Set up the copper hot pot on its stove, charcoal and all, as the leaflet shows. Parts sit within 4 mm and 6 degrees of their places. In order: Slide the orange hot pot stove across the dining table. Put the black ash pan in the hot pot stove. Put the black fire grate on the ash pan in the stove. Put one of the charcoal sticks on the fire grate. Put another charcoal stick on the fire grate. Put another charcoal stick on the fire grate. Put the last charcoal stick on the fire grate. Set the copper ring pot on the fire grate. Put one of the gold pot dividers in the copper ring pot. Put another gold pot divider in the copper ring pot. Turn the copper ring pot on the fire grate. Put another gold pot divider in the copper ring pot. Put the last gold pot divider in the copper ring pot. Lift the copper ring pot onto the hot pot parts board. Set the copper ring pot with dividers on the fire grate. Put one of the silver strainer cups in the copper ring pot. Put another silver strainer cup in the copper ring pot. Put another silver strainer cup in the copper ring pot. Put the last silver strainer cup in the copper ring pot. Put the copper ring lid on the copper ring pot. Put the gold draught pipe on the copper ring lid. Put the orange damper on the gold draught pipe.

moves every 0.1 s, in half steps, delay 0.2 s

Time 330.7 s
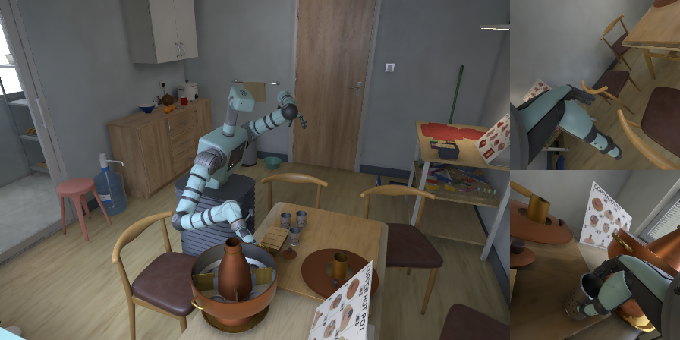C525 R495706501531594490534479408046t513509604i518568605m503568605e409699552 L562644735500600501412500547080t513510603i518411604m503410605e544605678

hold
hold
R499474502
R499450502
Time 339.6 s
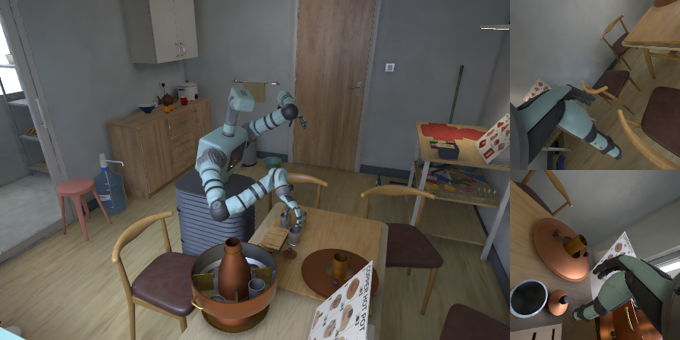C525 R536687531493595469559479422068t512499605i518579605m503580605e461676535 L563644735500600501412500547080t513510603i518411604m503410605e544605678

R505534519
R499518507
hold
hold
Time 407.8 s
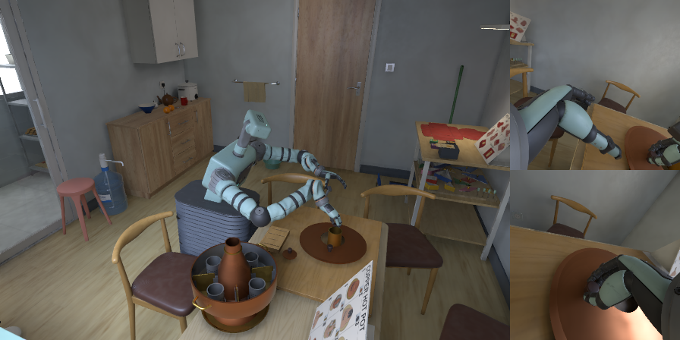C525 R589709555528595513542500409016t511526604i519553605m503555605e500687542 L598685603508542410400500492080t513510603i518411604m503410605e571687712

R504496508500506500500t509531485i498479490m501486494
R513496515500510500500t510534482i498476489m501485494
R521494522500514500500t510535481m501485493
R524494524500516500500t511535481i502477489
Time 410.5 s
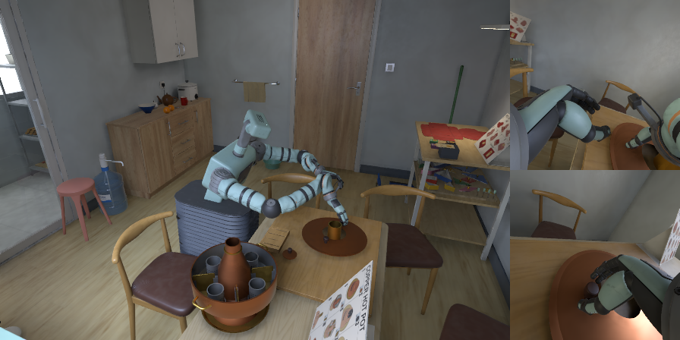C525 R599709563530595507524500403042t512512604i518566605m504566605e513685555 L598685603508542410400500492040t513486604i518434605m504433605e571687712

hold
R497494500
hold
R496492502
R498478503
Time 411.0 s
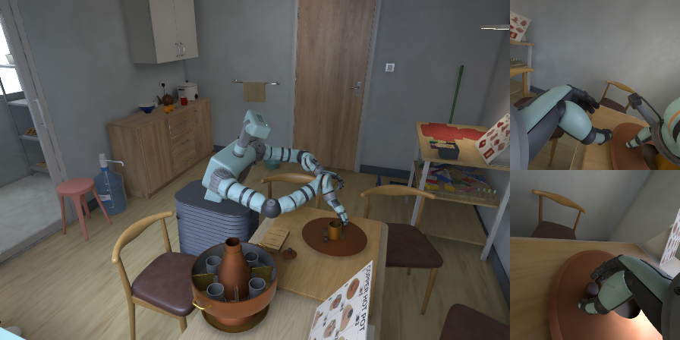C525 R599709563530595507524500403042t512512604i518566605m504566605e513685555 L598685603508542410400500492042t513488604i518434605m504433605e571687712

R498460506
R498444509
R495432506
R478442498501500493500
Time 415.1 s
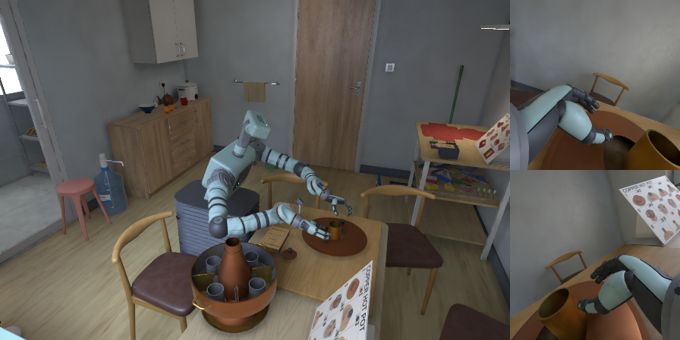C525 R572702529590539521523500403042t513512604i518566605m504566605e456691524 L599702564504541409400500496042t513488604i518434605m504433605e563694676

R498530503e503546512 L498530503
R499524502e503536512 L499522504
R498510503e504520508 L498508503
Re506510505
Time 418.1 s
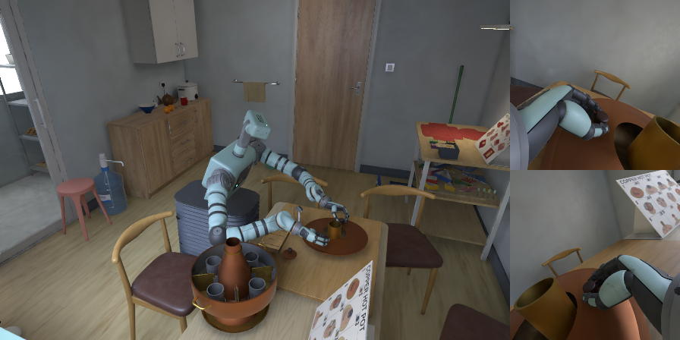C525 R571706526589540521523500403016t512524604i518553605m503552605e454702526 L598706561504540408400500495016t512477605i518447605m503450605e561697673

R495474496 L495474496m500505498
R497480500 L497480500i499514495
R499488502
hold
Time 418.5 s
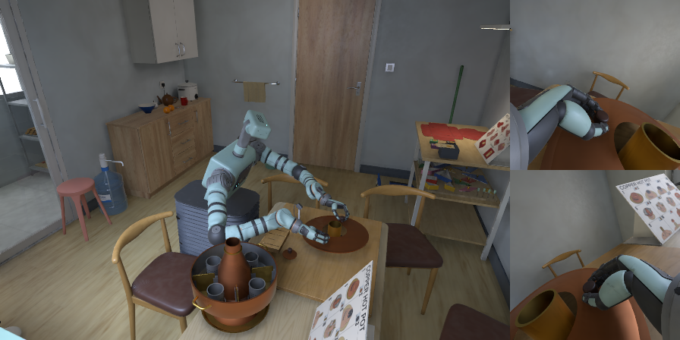C525 R571702524589540521523500403016t512524604i518553605m503552605e454699526 L597702559504540408400500495015t513476604i519447606m504450605e561695671

hold
hold
R498480503t504518494i499487496m501495498 L498478503502500501500
R498462503502498501500 L500462503503500502500
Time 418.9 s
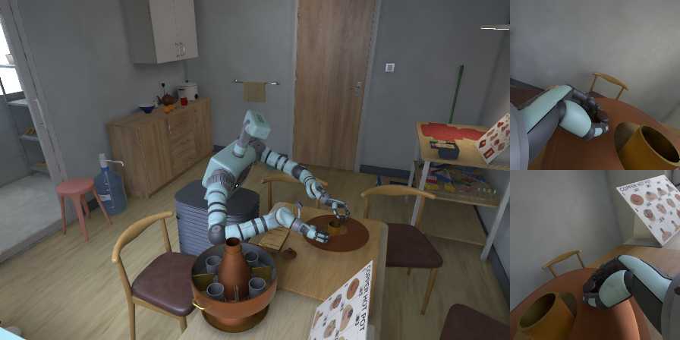C525 R571701524589540521523500403016t512524604i518553605m503552605e454699526 L597702559504540409400500495015t513477604i519447606m503450605e561695671

R499442502504498505500 L500444503502500504500e506462492
R500428503505500506500 L499430504504500505500e507452491
R501422508504500505500 L499424512504500505500e506454495
R501424518502498504500 L498424522504500505500e509460502
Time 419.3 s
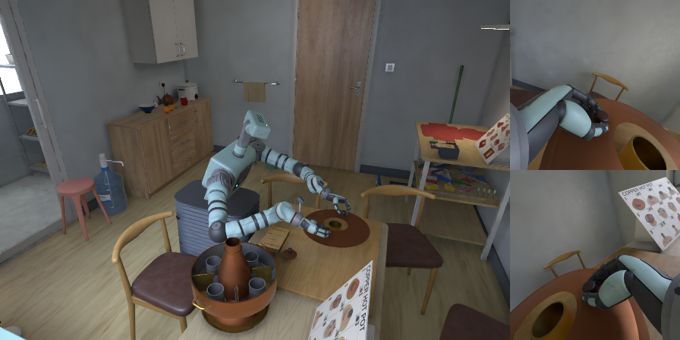C525 R571689524588542523523504403017t513524604i517553605m504552605e456692524 L598689559503543410400496495015t513476604i519447606m503450605e562687670

R503428535500496503500 L498428539503498502500e514470518
R505432549502494501500 L497434556500494500500e518480532
R506434558500492500500 L495436565500492500500e521482539
R506434561500492500500 L496436568500494500500e518480539
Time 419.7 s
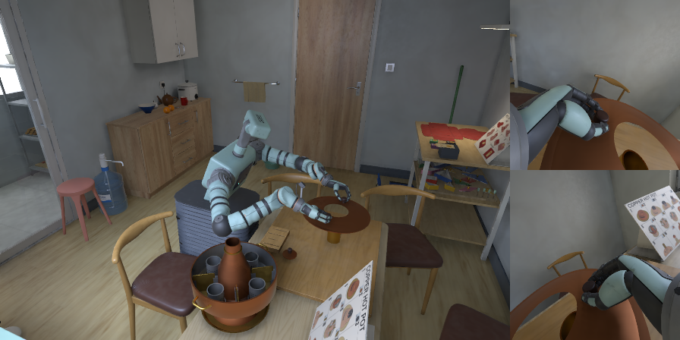C525 R572675532586543526526505404017t513524604i517553605m504552605e462684523 L598675568505544410401495491015t513477604i519447606m503450605e566681674

R506436561500492500500 L497436566500494500500e515480539
R506434561500492500500 L496434568500492500500e513476538
R506436561500492500500 L496438568500492500500e513476538
R506436561500492500500 L496436568500494500500t503481494i498515494m500504499
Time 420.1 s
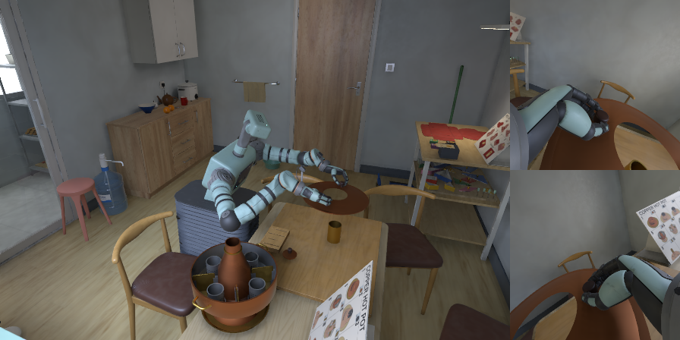C525 R574663544585544530531505405017t513524604i517553605m504552605e471679525 L597663581510544411401495486015t513477604i519447606m503450605e569676684

R505438562500492500500 L496438568500494500500
R505438562501492498500 L494438569500492500500
R505440565500490497500 L495440572500492500500
R507444566498490499500 L495444572500492500500
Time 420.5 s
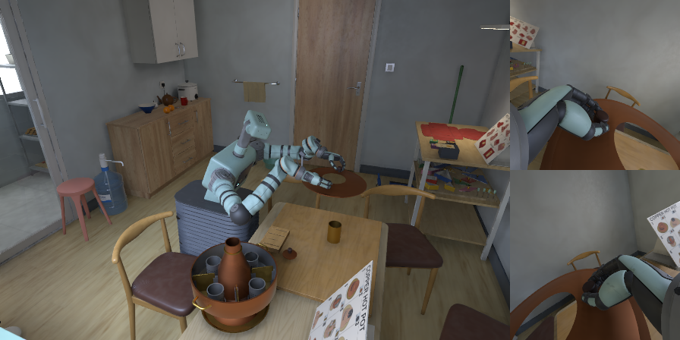C525 R575650557583543535536505407017t513524604i517553605m504552605e481672528 L597651595515544411402495481015t513477604i518447606m503450605e572670692

R509454567500492500500 L496454573500492500500
R507466569500492500500 L497466576500492500500
R507480569500492500500 L495480575500492500500
R505490562500492500500 L496490573500492500500
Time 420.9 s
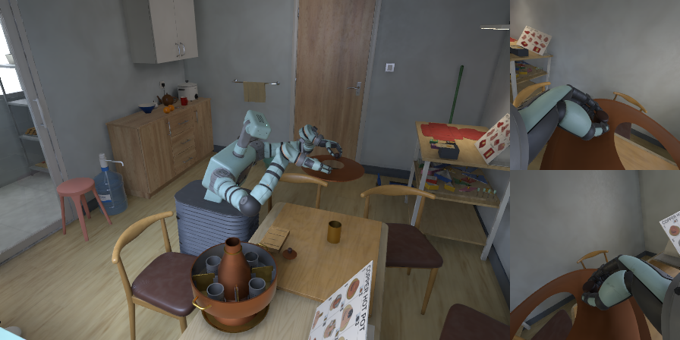C525 R578641572581544540542505410015t514524604i517552605m504551605e491666534 L596641611520544412403495475016t514477604i518448605m503450605e572665703

R503494548501492498500 L496494558500494500500
R500496533 L498496539500496500500
R499498514 L497496520
R498496503t501518494i500489496
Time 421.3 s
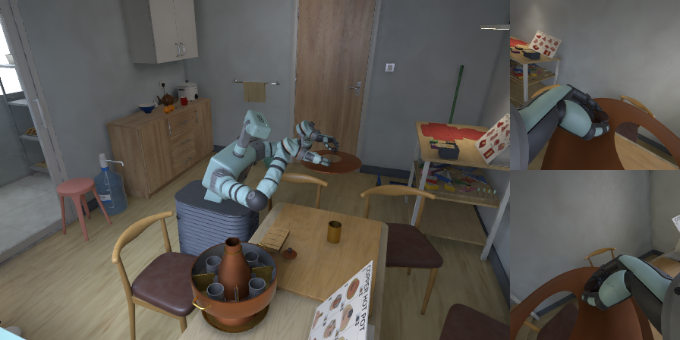C525 R579640583579543544547505412015t514524604i517552605m504551605e497664538 L596641623524544413404495471016t514477604i518448605m503450605e572664713

hold
hold
B499501499
B492506492
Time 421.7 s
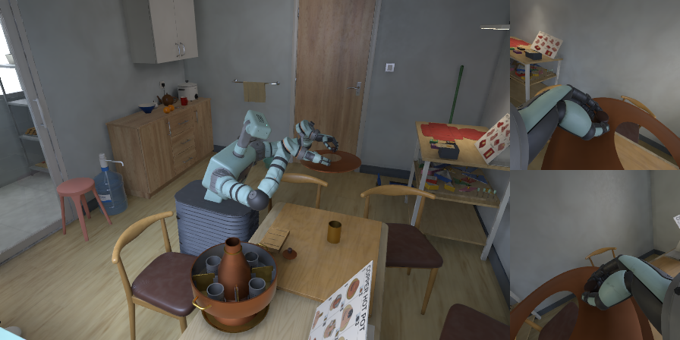C525 R579640584579543544547505412015t514524604i518552605m504551605e497664538 L596641624524544413404495471016t514477604i518448605m503450605e572664714

L498496503 B481515479
B471523468
L489488514 B466526464
B469523467
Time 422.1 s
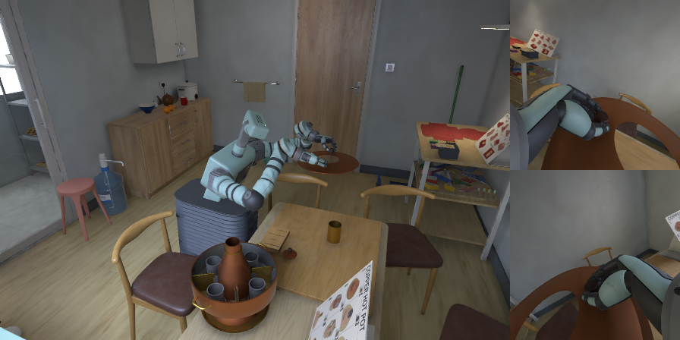C525 R567640584582543539540505409015t513524604i518552605m504551605e485664543 L587641623518544412403495478016t514477604i518448605m503450605e570664715

B479515477
Lt501480493m501503499 B492506489
B499501490
L503502492502498501500 B499499480
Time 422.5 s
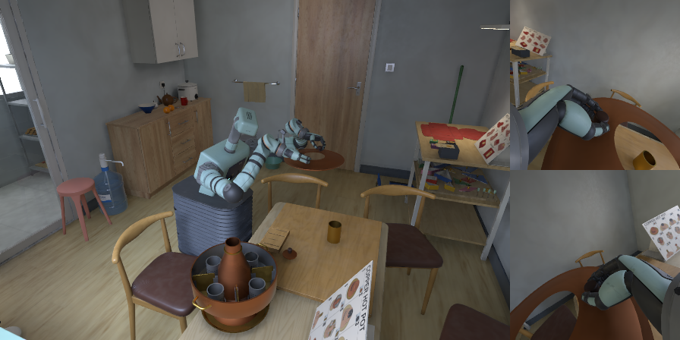C525 R557639586584543534535505406015t513524604i518551605m504551605e471664551 L579640624513543411402495483016t514477604i518448605m503450605e567664715

B498499468
B497499456
B495498446
B495498438
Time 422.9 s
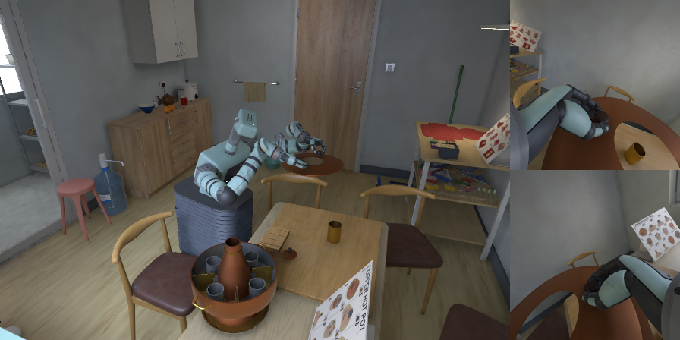C525 R544640572587543524524505403015t513524604i518551605m504551605e457664547 L570640607503544410400495494016t513477604i518448605m504450606e568664702

B495498431
B495498426
B494498425
B494498426
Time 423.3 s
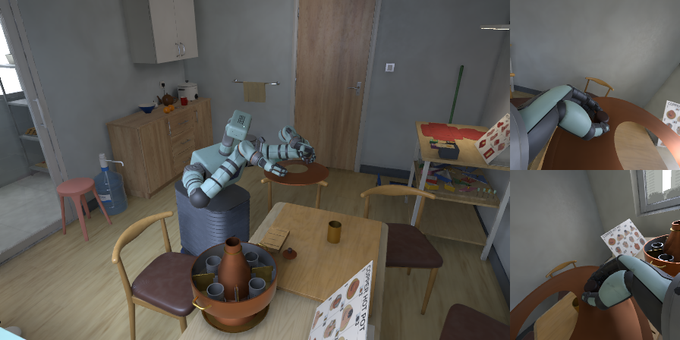C525 R515640549590543505503505400015t513524604i518551605m504551605e425664545 L548641578484544412401494515016t513477604i518448605m504450606e566664673

B494498429
B495499433
B496499441
B496498450
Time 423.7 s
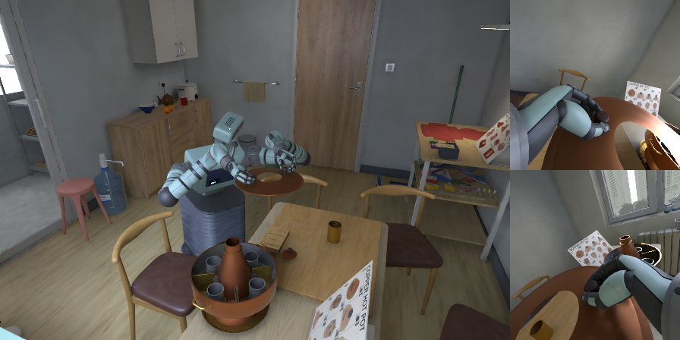C525 R485640536589543488484505401015t513524604i518551605m504551605e392664550 L523641558467544416406495534016t513477604i518448605m504450606e558664644

B497499461
B498499473
Rt500518494 B499499485
B503502491
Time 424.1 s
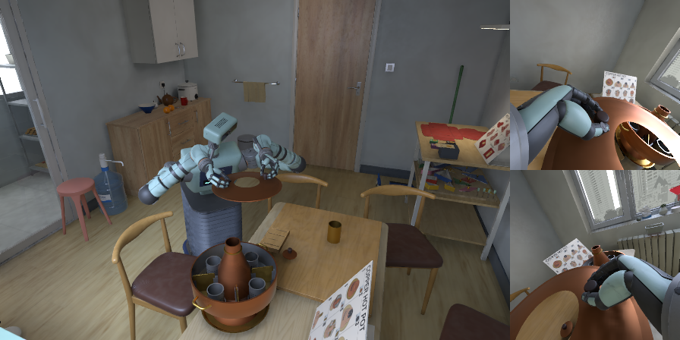C525 R464640531587543476471505404015t513524604i518551605m504551605e374664556 L504641547457544421411495546016t513477604i518448605m504450606e550664629

B512509482
B524517466
B534523451
B539525443
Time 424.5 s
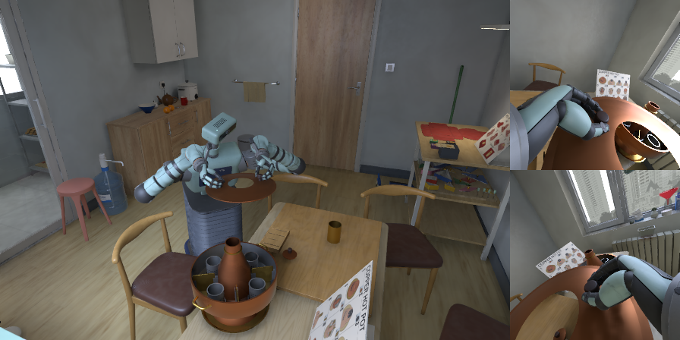C525 R459639526586543471466505406015t513524604i518551605m504551605e372664555 L500640540452544424414495551016t513477604i518448605m504450606e552664617

B539525444
B534522451
B525516464
L496488512 B512508483
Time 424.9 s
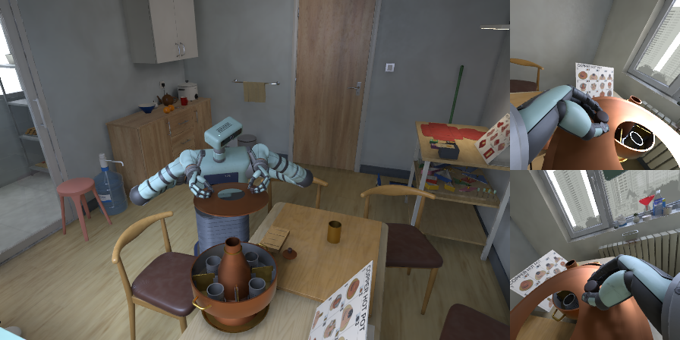C525 R448641507579543456449505414015t513524604i518551605m504551605e366664554 L491642514439544434425494565016t513477604i518448605m504450606e554664585

hold
hold
hold
hold
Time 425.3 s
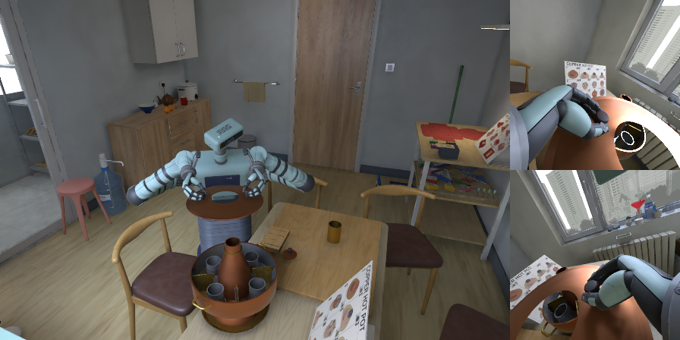C525 R445639507578543455448505415015t513524604i518551605m504551605e365664554 L489640513438544435426495567016t513477604i518448605m504450606e554663579

hold
hold
hold
R503494490501498498500 L502494491500500500500
